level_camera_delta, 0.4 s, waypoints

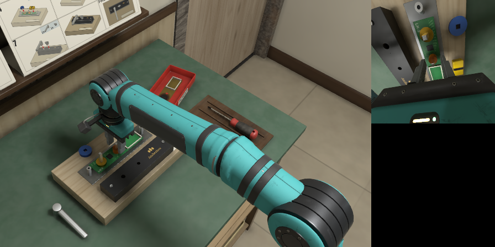R -132 903 693, 0 100 0, -77 0 63, 36. Base. Camera 992, 6 75 66, 100 -8 0

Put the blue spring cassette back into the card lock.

R449480499500500500514 B500500500
